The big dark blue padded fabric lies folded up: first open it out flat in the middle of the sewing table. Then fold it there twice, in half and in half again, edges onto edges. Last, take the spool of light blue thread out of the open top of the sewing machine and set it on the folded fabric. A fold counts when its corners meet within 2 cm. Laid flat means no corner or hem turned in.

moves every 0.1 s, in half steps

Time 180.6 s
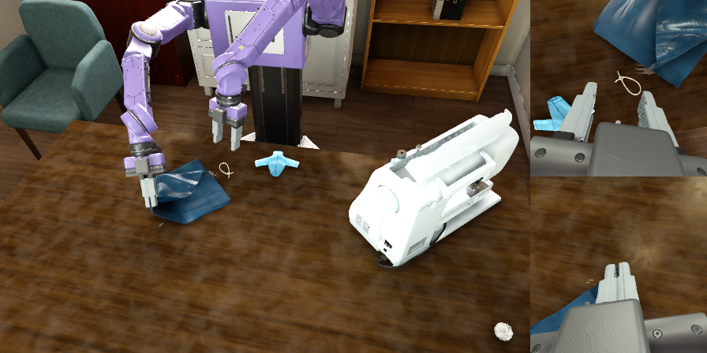C547 R412705413508571430401500488004e399652534 L459698462484597479416498555052e525610526

R433562465464524473500e469562503 L431558494492500509500
R452550475472518480500 L449542493
L470524496497500505500
hold
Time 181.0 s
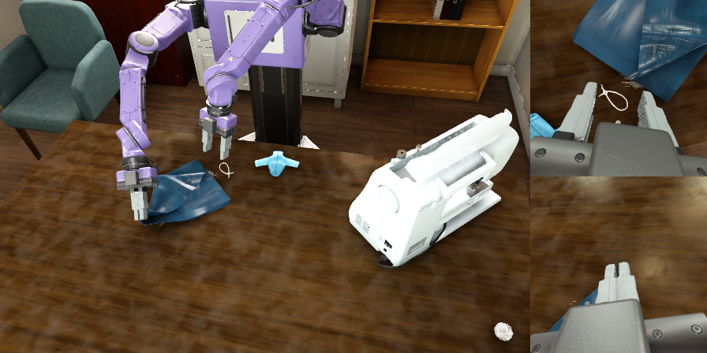C547 R405712409509559420401509496004e395660535 L451705461481595477417496555052e518614524

R497502500 L497502500
hold
hold
hold
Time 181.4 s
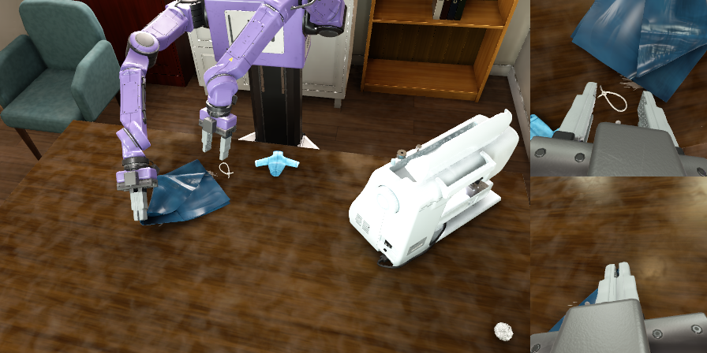C547 R404712409508559420401510497004e395660535 L451705461480595477417496555052e518615524

L475526493500504497500
L450554485500508494500
L426580479501512492500
R499502498 L419588477501514492500e438608461
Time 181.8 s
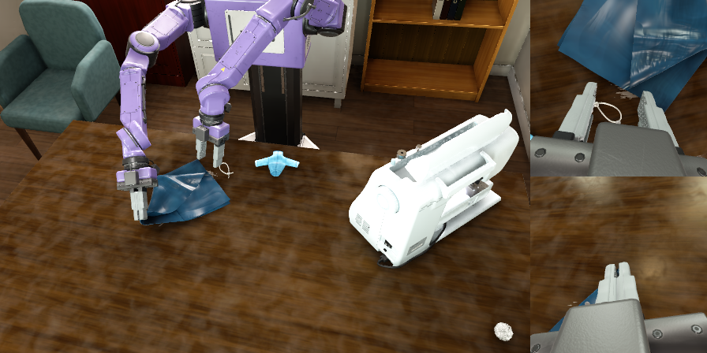C547 R405712409508559419401509497004e395660535 L444712459482596478419498558052e513621521

L439576484e457594466
L465560490e479568473
L486546496e490542482
L496540498e492528488
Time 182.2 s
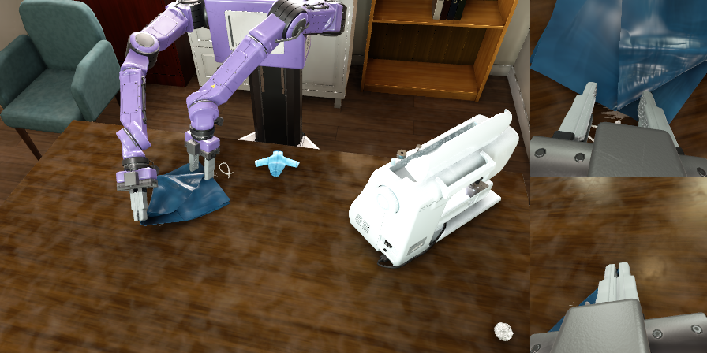C547 R405712409508559420401509497003e395661535 L438722457483596479421499561052e507633517

L497540500e496524490
L500538500e499522490
L500528500
hold
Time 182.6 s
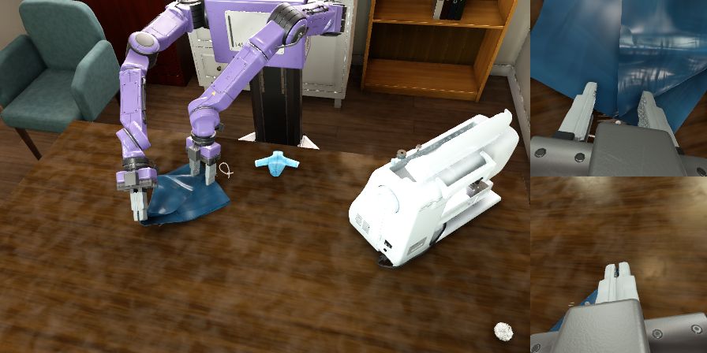C547 R405712409508559420401510497003e395661535 L438727457483596479421500561052e507637515

hold
hold
hold
hold
L500500500499500498460
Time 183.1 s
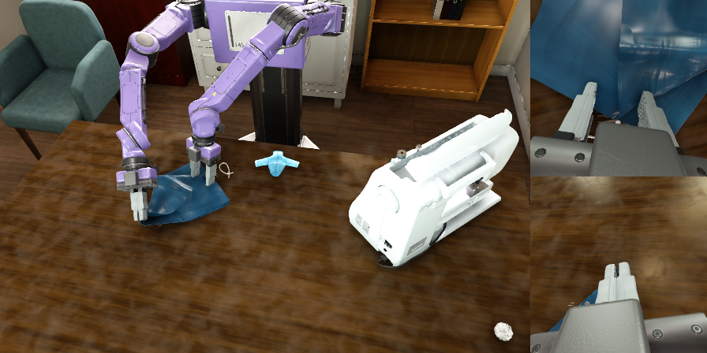C547 R405712409508559420401510497003e395661535 L438727457483596478421499561050e507637515

L500500500499500498490
L500500500499502498465
hold
hold
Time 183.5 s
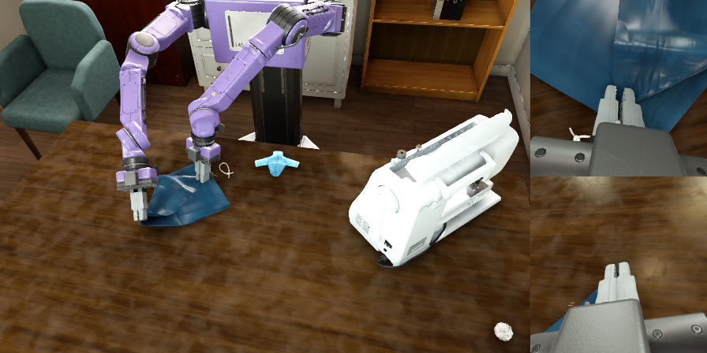C547 R404712409508559420401510497003e395661535 L438727457483596478421500562002e507637515

hold
hold
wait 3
R508494503506502498500 L492486509503500503500
R518488508513504497500 L480472520505500506500
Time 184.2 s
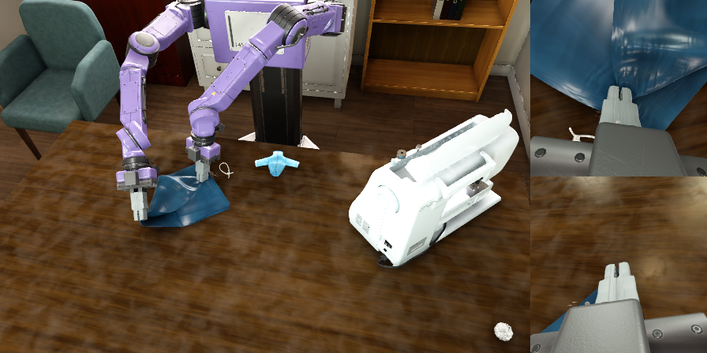C547 R405712409508560420401510497003e395661535 L438727457483596478421500562002e507637515

R526480512517504496500 L468472530507496508500
R530478516520506496500 L460484537507492508500e490498506
R530476516520506496500 L462506536e487510503
R528480518520506496500 L467520529504492505500e492522494
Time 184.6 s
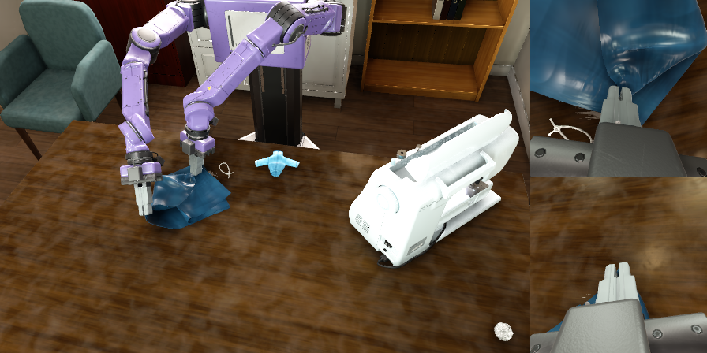C547 R409709412508567426401512501003e397657534 L432725462480596481419495559002e506636516

R522486513 L479522518e496522490
R512490508509502498500
L495506504
L498502501500500500500
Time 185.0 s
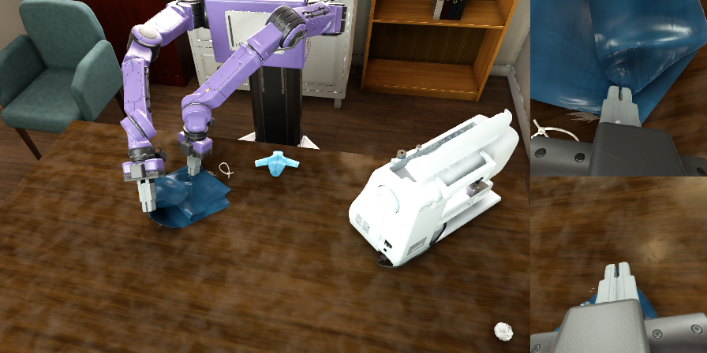C547 R411707413507570429401513503003e398655534 L430727464480596481419494558002e506639515

hold
hold
L500500500500500500528
hold
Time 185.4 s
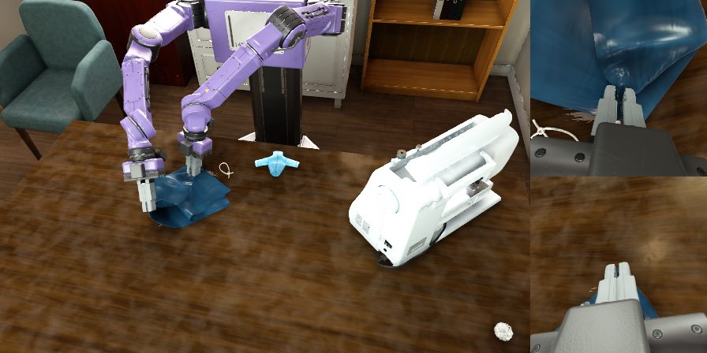C547 R411707413508571430401513503003e399655534 L430727464480596481419494558025e506639515

hold
hold
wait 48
L511474504501494502500
L521452506501486502500
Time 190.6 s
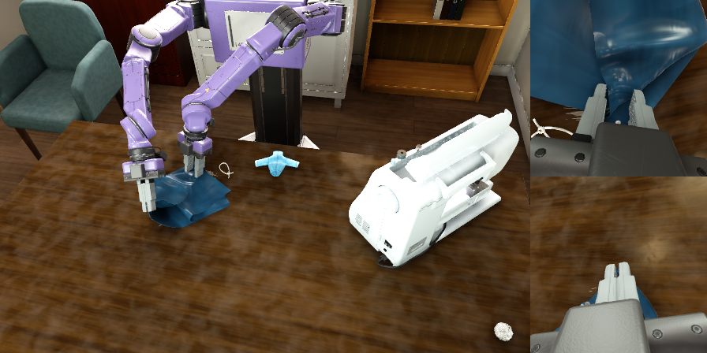C547 R411707413508571430401513503003e399655534 L431726464480596481418494557030e506638515

L531438505503478503500
L538442504503470500500
L541458499503462500500
L540474494502456499500
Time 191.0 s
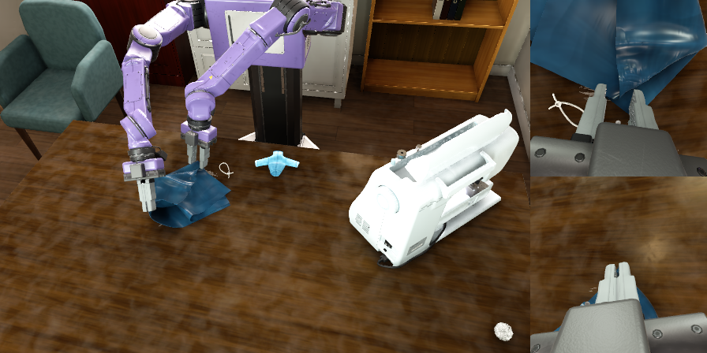C547 R411707413508571430401513503003e399655534 L436718465482596479410493543030e509630518

L540486492502454499500
L540490492502452499500e500478516
L540492492502450499500e505482509
L542492493502450499500e505484509
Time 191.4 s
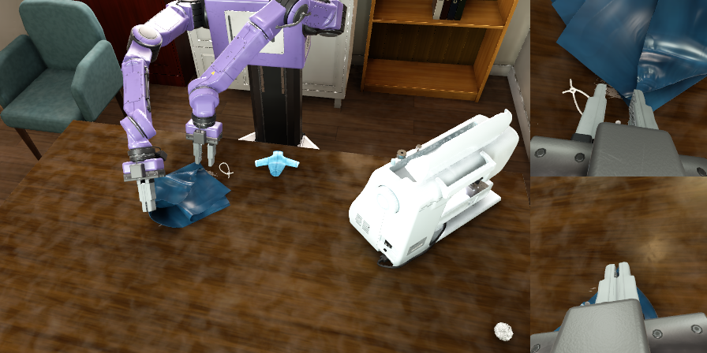C547 R411707413508571430401513503003e399655534 L442716463488596476402493520030e509625521

L542492490500450497500e505486506
L543492492500450497500e507488505
L542492493500450497500e505488506
L542492493500450497500e507490505
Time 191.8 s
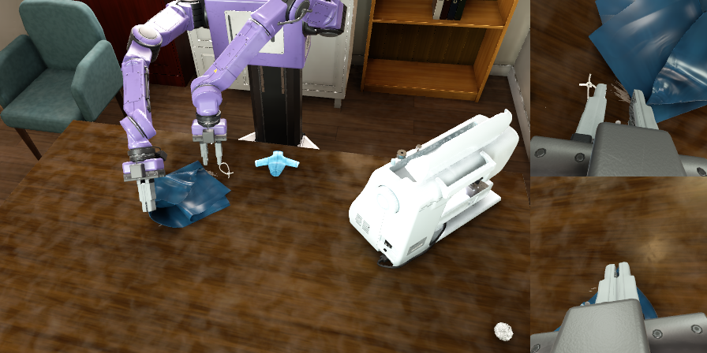C547 R411707413508571430401513503003e399655534 L448715462496596474400494494030e510623521

L542492493502452499500e507492502
L539492493502454499500e507492502
L530494495500466500500e504494502
hold
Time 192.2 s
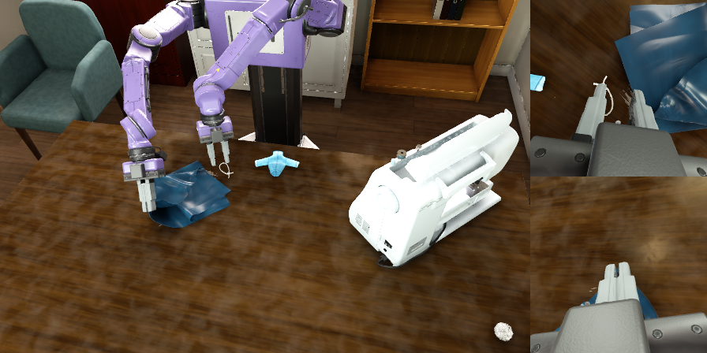C547 R411707413508571430401513503003e399655534 L454714461502597474404494472030e511622522

L507498499499490498500
hold
L500500500
hold
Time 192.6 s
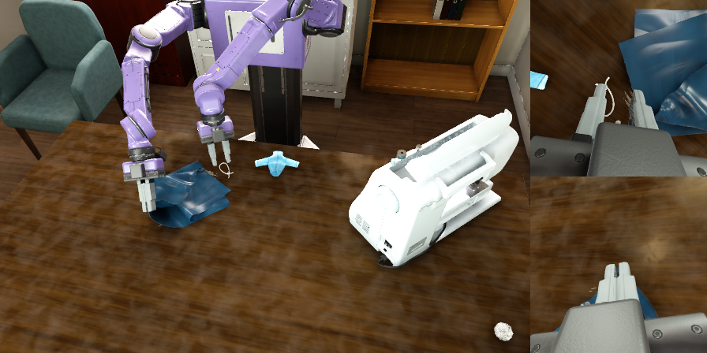C547 R411707413508571430401513503003e399655534 L454714461503597474405495469030e511622522

L500502497501498502497
L501514483507490508500
L504528468515478514500
L506540452520470520500
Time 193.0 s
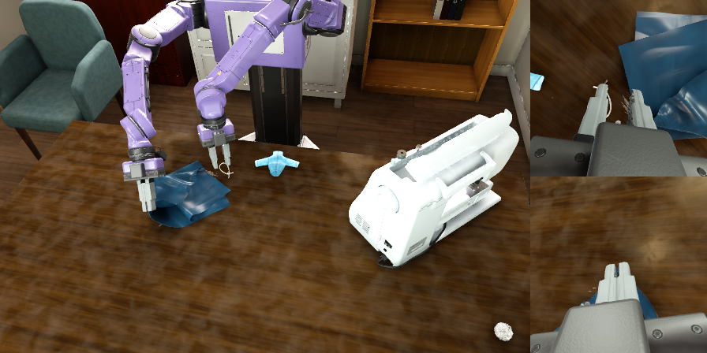C547 R411707413508570429401513503003e399655534 L454716459501597478407492464027e511624520

L507546444522464523500
L507548441522464523500
L507546444522464523500
L506546458516474518500
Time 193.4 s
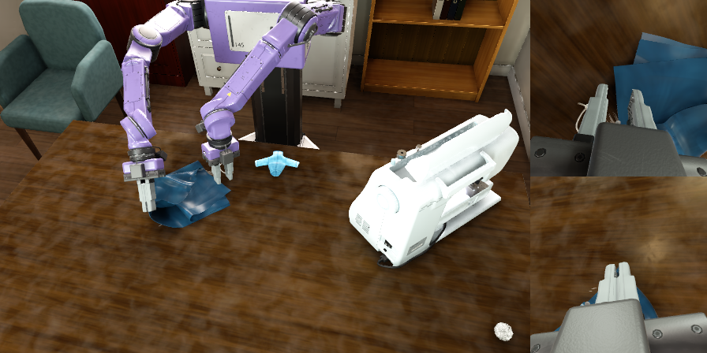C547 R411707413508571430401513503003e399655534 L455723450492599489417487446027e514634512

L505544475509484511500
L502544490
L500540497
L500528500
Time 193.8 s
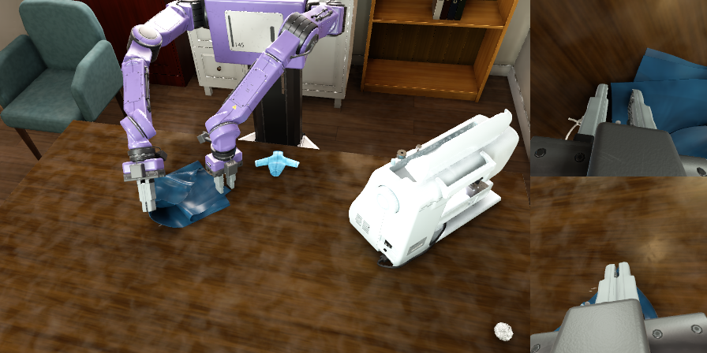C547 R411707413508571430401513503003e399655534 L456729448490599491420486442027e515641509

hold
L500508500
hold
hold
L500508500500500500473
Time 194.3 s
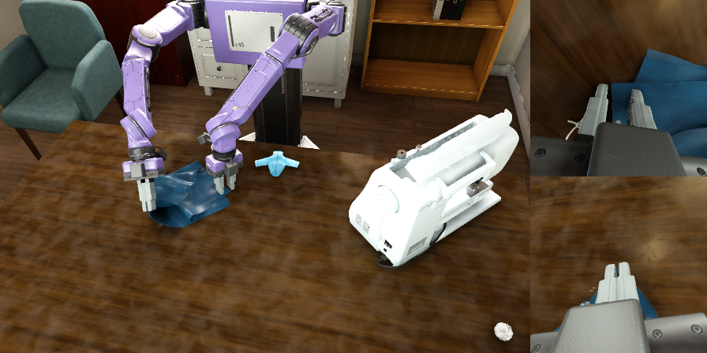C547 R411707413508570429401513503003e399655534 L456730448489599491420486442027e514642509

hold
hold
hold
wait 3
R497480500505514496500 L500486497
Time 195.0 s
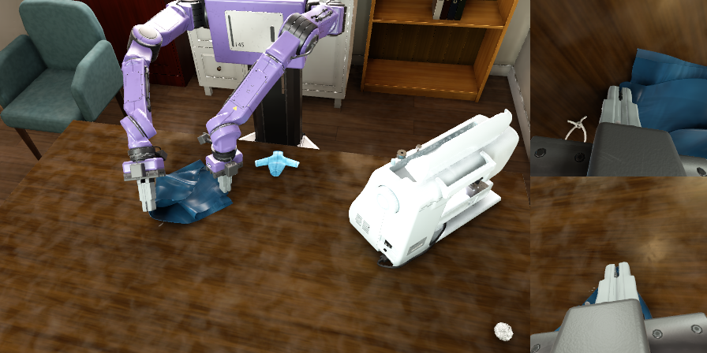C547 R411707413508570429401513503003e399655534 L456730448489599491420485442002e515642509

R493460504506528492500 L498462491
R485442507506542489500 L500440484496498498500
R478436514507548486500 L503424482492496499500
R472434519505550485500 L510420478482490500500
